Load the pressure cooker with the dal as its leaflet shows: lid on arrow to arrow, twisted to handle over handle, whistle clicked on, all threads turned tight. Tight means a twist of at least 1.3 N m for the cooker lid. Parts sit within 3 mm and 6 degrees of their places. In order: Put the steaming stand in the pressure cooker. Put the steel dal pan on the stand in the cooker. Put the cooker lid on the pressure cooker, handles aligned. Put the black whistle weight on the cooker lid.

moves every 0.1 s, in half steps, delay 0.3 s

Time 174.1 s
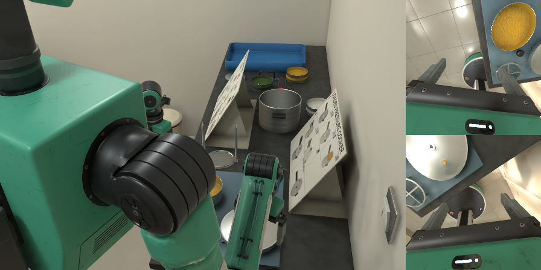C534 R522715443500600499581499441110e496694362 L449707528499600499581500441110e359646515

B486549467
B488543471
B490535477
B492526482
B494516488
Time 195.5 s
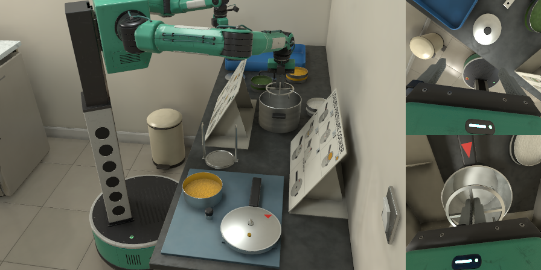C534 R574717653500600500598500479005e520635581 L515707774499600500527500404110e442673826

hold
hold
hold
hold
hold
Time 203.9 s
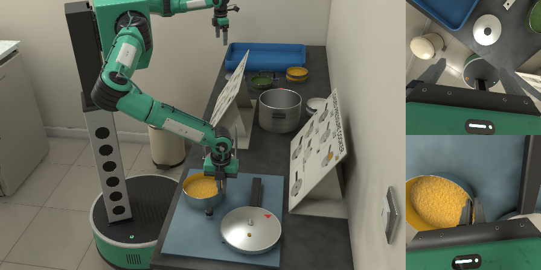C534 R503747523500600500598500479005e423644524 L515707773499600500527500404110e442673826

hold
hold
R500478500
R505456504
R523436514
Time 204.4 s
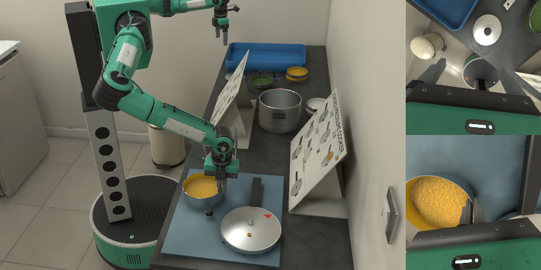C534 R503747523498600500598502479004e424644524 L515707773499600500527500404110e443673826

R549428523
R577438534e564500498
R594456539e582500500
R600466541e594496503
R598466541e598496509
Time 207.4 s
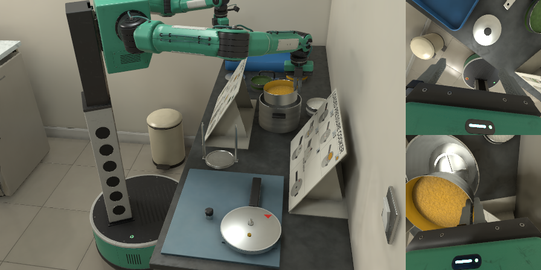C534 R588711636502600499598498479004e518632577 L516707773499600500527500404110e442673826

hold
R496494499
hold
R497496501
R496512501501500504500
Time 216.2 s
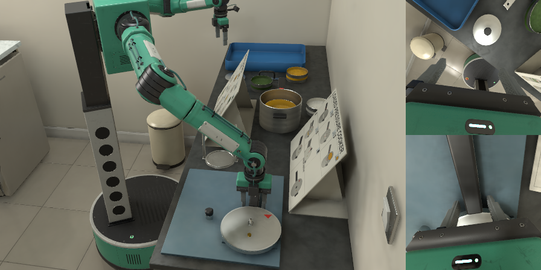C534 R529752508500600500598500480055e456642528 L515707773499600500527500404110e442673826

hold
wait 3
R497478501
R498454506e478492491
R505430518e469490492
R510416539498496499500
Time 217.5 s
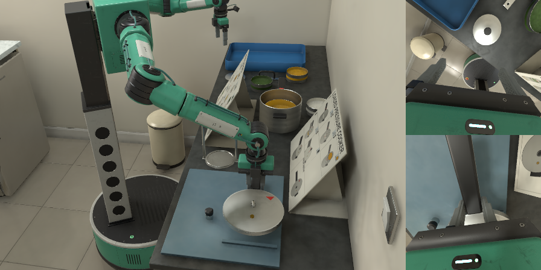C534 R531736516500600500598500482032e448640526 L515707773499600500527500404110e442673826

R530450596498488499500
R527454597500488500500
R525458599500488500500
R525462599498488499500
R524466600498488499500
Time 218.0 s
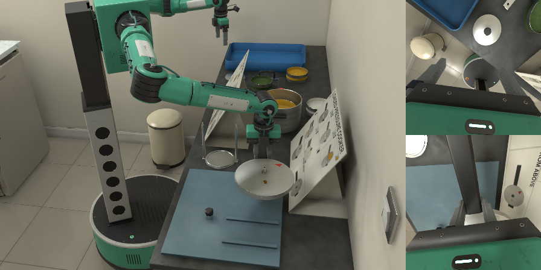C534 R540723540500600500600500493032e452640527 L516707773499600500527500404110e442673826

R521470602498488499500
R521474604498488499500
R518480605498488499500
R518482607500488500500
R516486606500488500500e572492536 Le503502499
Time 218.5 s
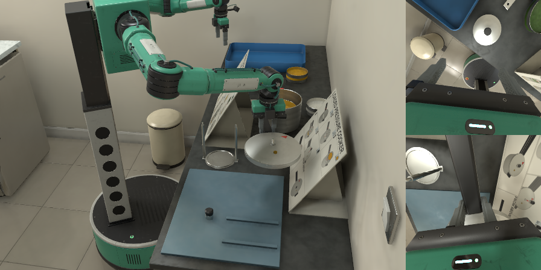C534 R548714569500600500600500504032e467639531 L516707773499600500527500404110e442673826

R514488606498488499500e575490541
R516490606498488499500e577492548
R513494607498488499500e577496553
R512498605498490499500e574498556
R509500606498490499500e574498562
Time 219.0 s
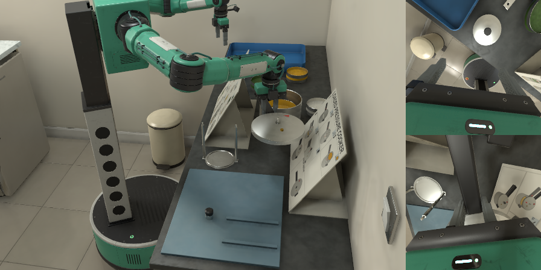C534 R553712594500600501599500514032e481638538 L516707773499600500527500404110e442673826

R509504608498488499500e573500566
R509506606499488497500e571504572
R509508602499490497500e564506569
R506506590499490497500e556504567
R504502571498492499500e543502556
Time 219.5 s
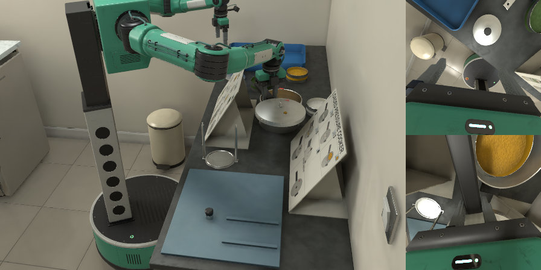C534 R558713625499600500597501525032e503638556 L516707773499600500527500404110e442673826

R502500547498494499500e531500542
R499498521
hold
hold
hold
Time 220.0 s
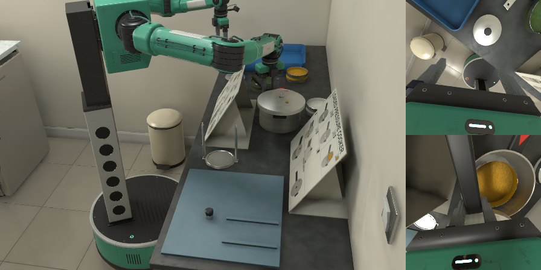C534 R560716644500600500595500532032e512638567 L516707773499600500527500404110e442673826

hold
R498502520496498499500
R499508542496494499500
R500512565497490497500
R500514576499486497500
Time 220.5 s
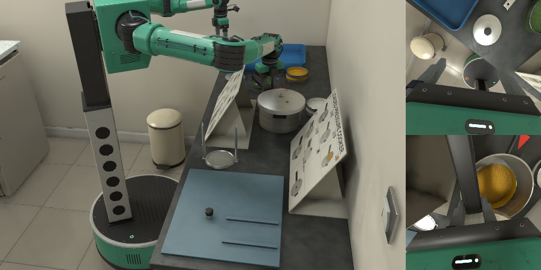C534 R560715644500600500595500532032e512638567 L515707773499600500527500404110e442673826

R493512573498480499500
R486506561498474499500e525504552
R485502546499474497500e517498537
R487502534499478497500e514502534
R494504519498488499500e510506527
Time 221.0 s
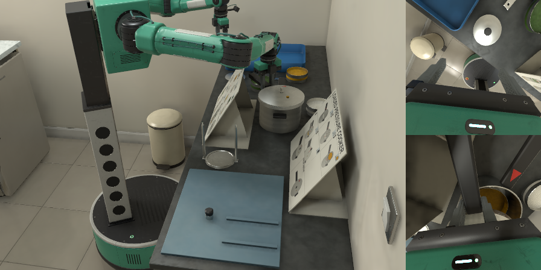C534 R560720662500600499589500545032e520641582 L516707773499600500527500404110e442673826

R497508510e506502515
R497516501
R500514500499500497500
R498516499
R496520499
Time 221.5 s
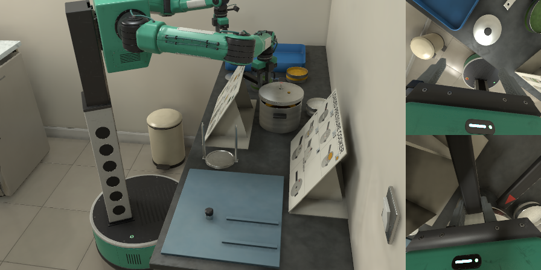C534 R558723669500600500583500556032e522643587 L515707773499600500527500404110e442674826

R499516497
R499514497
R498508499
hold
hold
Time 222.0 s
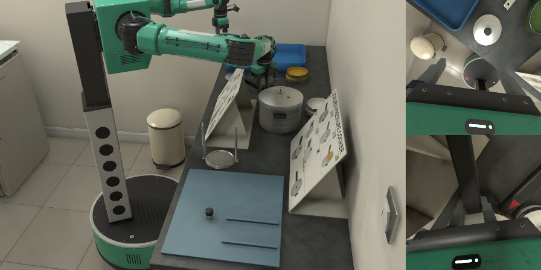C534 R558728669500600500583500556032e523645587 L515707773499600500527500404110e442673826

R503500503499508497500
R510498508497516497500
R519498513497526497500
R527498515499532497500
R529498514499536497500e512502535
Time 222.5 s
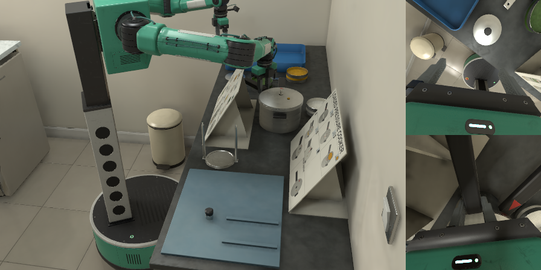C534 R559729669500600500585500553032e523646589 L515707773499600500527500404110e442673826

R530496512499534497500e510502533
R524496510499528497500e508504528
R517498506500518500540e506506521
R508498502500510500540e504502514
R502498501498504499540e503498509
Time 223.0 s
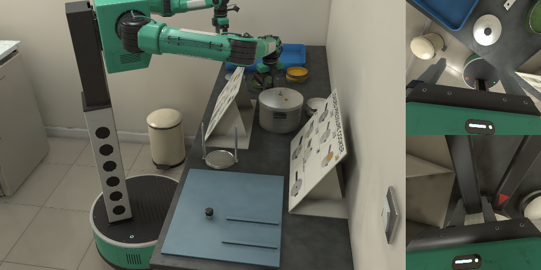C534 R567729673500600499597500526032e525646595 L515707773499600500527500404110e442673826

R506496500499508497540
R513496500501514498526
R516496501500520500500
R516498501500520500500
R514498502500518500500
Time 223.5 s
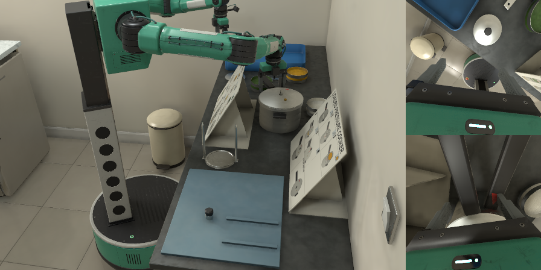C534 R569729673501600499599500516110e525646596 L515707773499600500527500404110e442673826

R510498501500512500500
R504498499500506500500
hold
hold
hold
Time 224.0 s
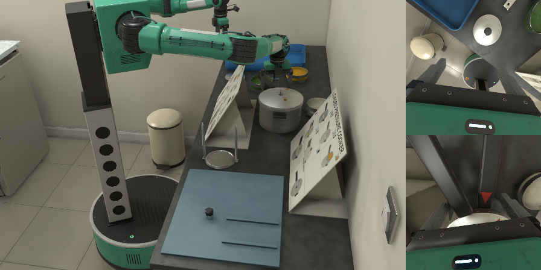C534 R574728674500600499600500501110e526647599 L515707773499600500527500404110e442673826

R499498497
R499500497
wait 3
R495506503503500499500
R494516504503500499492
R494522504
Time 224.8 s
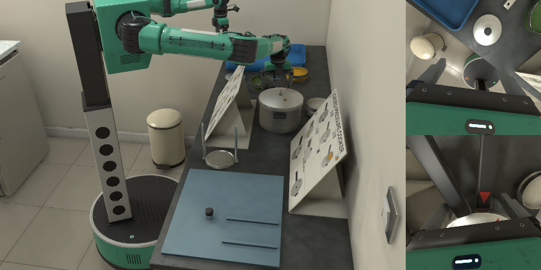C534 R574729674500600499600500501110e526647599 L515707773499600500527500404110e442673826

R496522501500500500480
R500514500501502503500
R504506499501506504482
R509500499501512504500
R511500497500516506486
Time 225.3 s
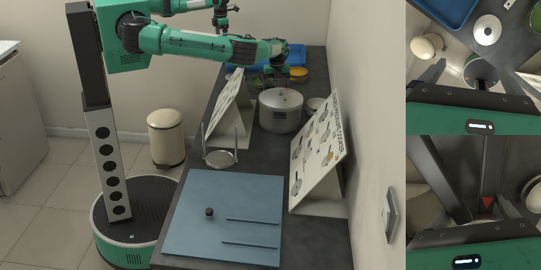C534 R573733675500600500600500501090e526649599 L515707773499600500527500404110e442673826

R515498499500516506500
R513498498501516509486
R511498497502514507500
R508498496502510507482
R506498496500508506500e503500518
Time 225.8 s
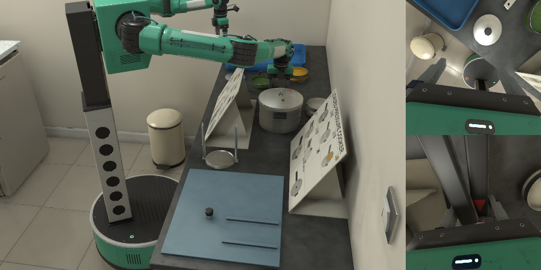C534 R576734675495600500599505489051e526651602 L515707773499600500527500404110e442673826

R503498497500506506500
hold
hold
hold
hold
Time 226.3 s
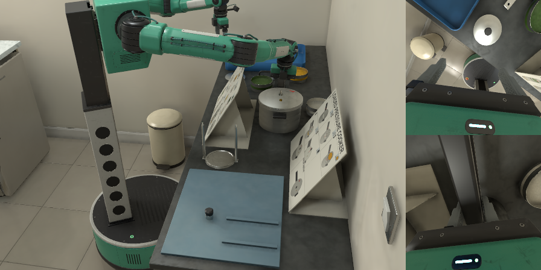C534 R579734675493600502598508481036e527651604 L515707774499600500527500404110e442673826

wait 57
R499498497500500500500
hold
hold
hold
hold
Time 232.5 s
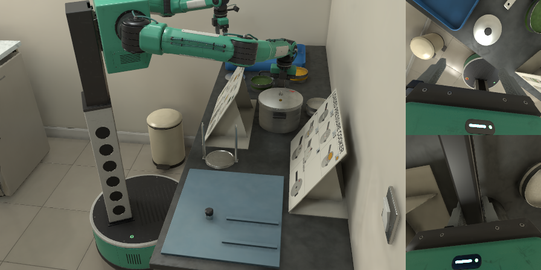C534 R579734675495600501598505481035e527651604 L515707773499600500527500404110e442673826

R497498495501500503521
R498498493500500500500
R497494495499498496500
R498486499499498491500
R498470499498500493500
R497454497
R498428493
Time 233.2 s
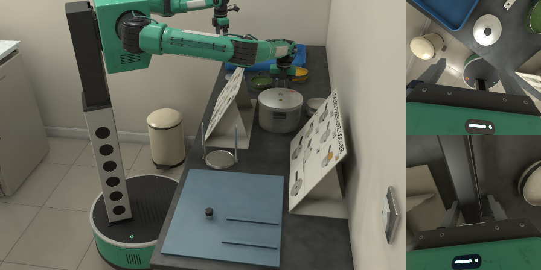C534 R579734674497600501598503481056e527651602 L516707773499600500527500404110e442673826

R494412485e499456483
R484420459
R475440429
R470468406
R467488395500500500496
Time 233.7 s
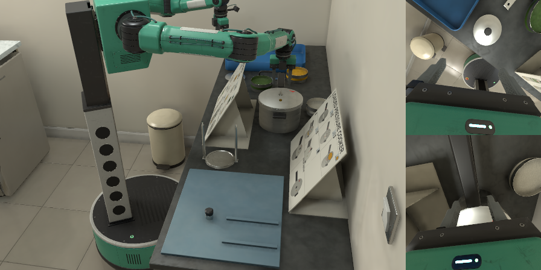C534 R578717672500600500598500481056e525640595 L515707773499600500527500404110e442673826

R468500393e459496413
R467500395e454496415
R465498396e451498419
R465500394e446500421
R467500395e444500427
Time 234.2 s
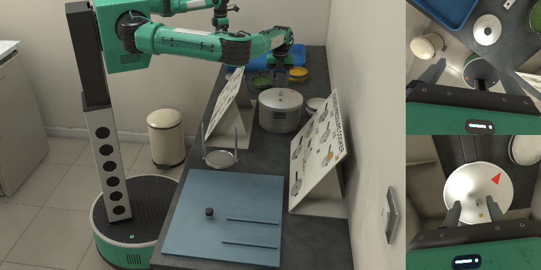C534 R571712647501600500598499481052e514638571 L515707773499600500527500404110e442673826

R467502396e441502430
R467504396e437504435
R467504396e436504439
R467506396499502502500e434504445
R466506398e434504451
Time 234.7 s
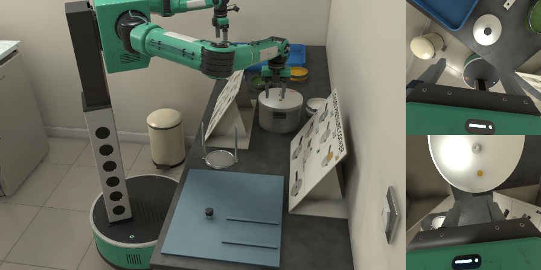C534 R562712619501600500598499481052e497638550 L515707773499600500527500404110e442673826

R467508396e433502453
R467508396
R466510398
R463512400
R460512398
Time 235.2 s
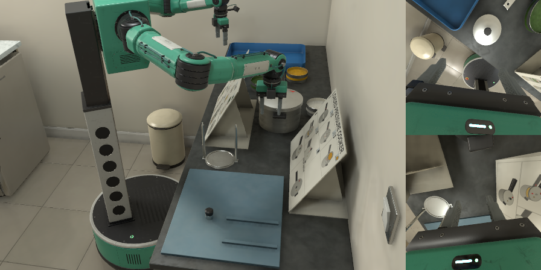C534 R553715590500600500598500480052e477639536 L515707773499600500527500404110e442673826

R456512402
R453514405
R449516405
R444518408
R441520411e430502488
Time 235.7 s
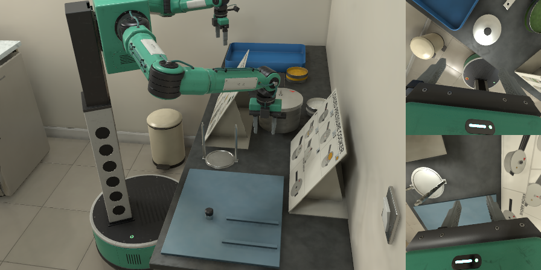C534 R543718563500600500598500480052e457640528 L515707773499600500527500404110e442673826

R438520414e432504490
R433520417500502500500e431500492
R431522421e434498495
R427524421e438498497
R429524422e439496499
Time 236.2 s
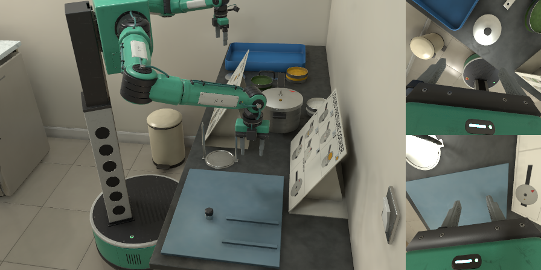C534 R527724539500600500598500480052e438640524 L515707773499600500527500404110e443673826

R427524421e442500502
R426524423
R428524426
R429524426
R438520433
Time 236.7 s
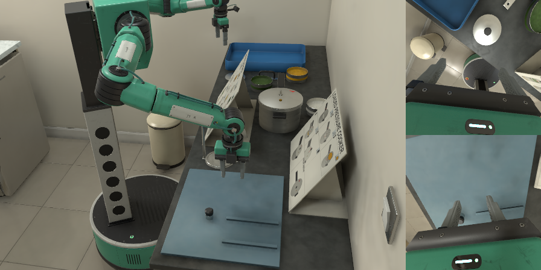C534 R510730520500600500598500480052e424639524 L515707773499600500527500404110e442673826

R451514450e473506506
R465508465
R482504484
hold
hold
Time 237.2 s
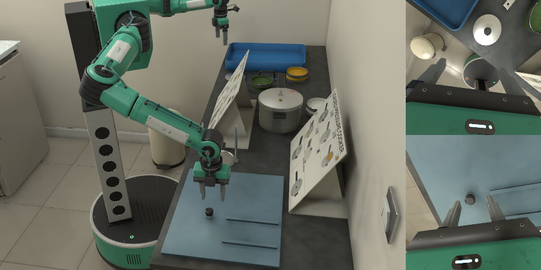C534 R493736502500600500598500480052e414639525 L515707773499600500527500404110e442673826

hold
hold
hold
R497496503
hold
hold
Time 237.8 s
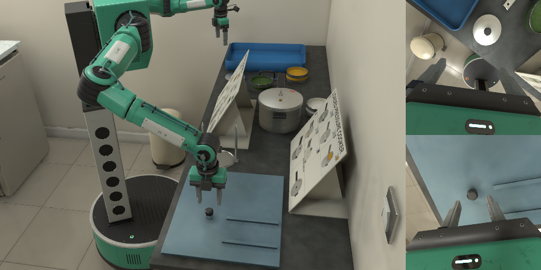C534 R491737500500600500598500480052e413639525 L515707773499600500527500404110e442673826

hold
R496518501
R494538500
R496546501
R497544501
R497538501
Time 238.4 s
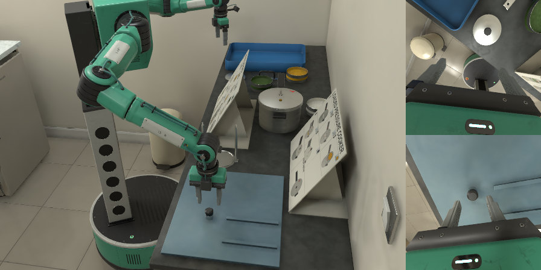C534 R491740500500600500598500479052e414640525 L515707773499600500527500404110e442673826

R497528501e515514499
R497514501
hold
hold
R497498501501500498460
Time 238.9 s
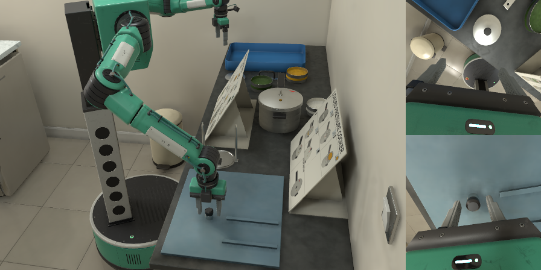C534 R491751500500600500598500479052e418643525 L515707773499600500527500404110e443673826

R499498502501500498460
R497496501500500500460
R497496501
hold
hold
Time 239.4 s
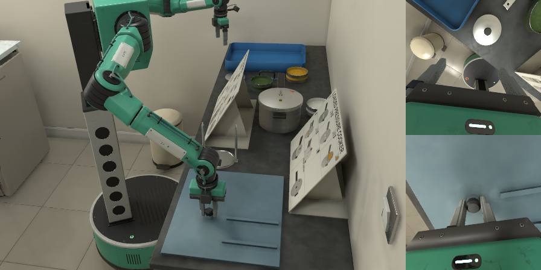C534 R491751500501600500598499479027e418643525 L515707773499600500527500404110e443673826

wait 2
R499476502
R502454507
R514436521
R531426540
R550436559
R565450572e533498496
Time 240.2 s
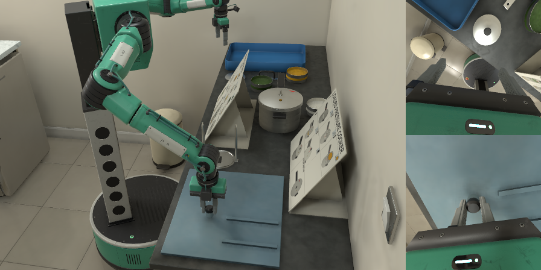C534 R491746500500600500598500479026e416641525 L516707773499600500527500404110e443673826

R571458578e544504495
R569458577e547506497
R567458577
R567458577
R569458579
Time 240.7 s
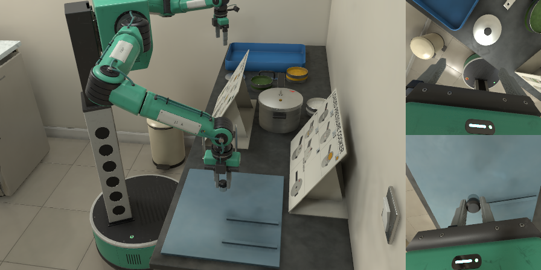C534 R505732516500600500598500479026e421639524 L516707773499600500527500404110e443673826

R567460579
R564460580
R564460582
R561460583
R557462588
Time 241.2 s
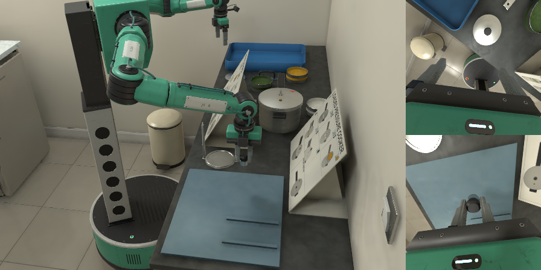C534 R524721536500600500598500479026e436639524 L515707773499600500527500404110e442673826

R554464593
R549466596
R542468596
R539470599
R534474602
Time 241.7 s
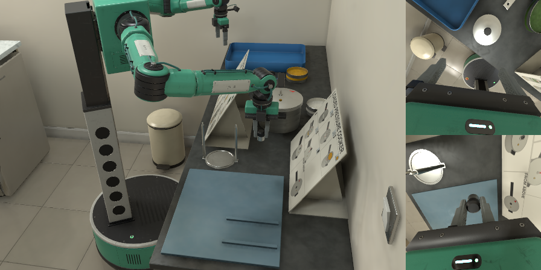C534 R542712558500600500598500479026e455639527 L515707773499600500527500404110e442673826

R533476605e580490539 Le503500499
R531478605498500499500
R533478604
R533484605
R532486607
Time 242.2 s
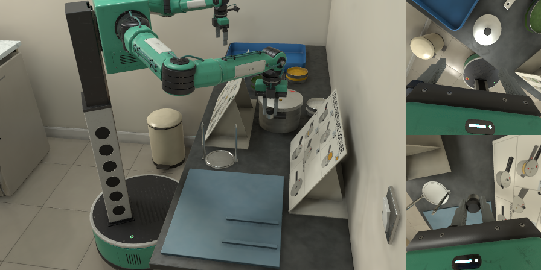C534 R553705585500600501598500479026e475639535 L515707773499600500527500404110e442673826

R531490605
R532492607e578488572
R533494605
R533494605
R530496600
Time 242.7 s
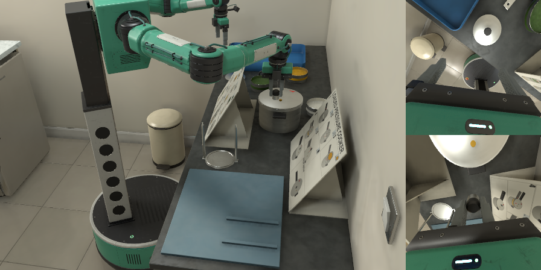C534 R563702615500600500598500479026e499636552 L515707773499600500527500404110e442673826

R528496589
R519498569
R512496548
R505496523
hold
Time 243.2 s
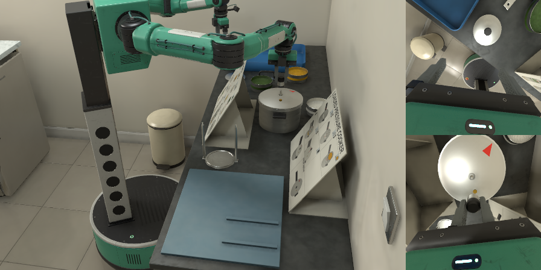C534 R572701639500600500598500479026e513636568 L515707773499600500527500404110e442673826

R498498499
hold
R498500499
R496516499
R492534498e506510508
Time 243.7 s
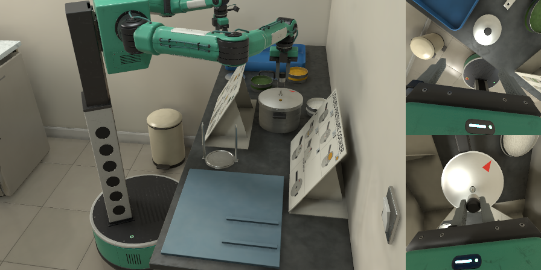C534 R574701646500600500598500479026e516636573 L515707773499600500527500404110e442673826

R492544498
R496542501
R497536501
R497526501
R498520499
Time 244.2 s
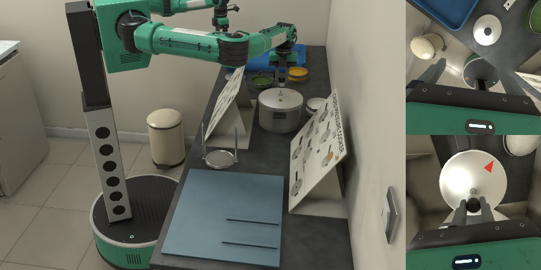C534 R573707646500600500598500479026e516638574 L515707773499600500527500404110e442673826

R496522499
R496522499
R498520499
R496516499
R496514499
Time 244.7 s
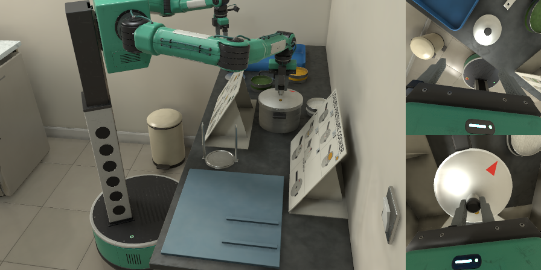C534 R573716646500600500598500479026e516642574 L515707773499600500527500404110e442673826

R496504499
R496494499
R496492499
hold
hold
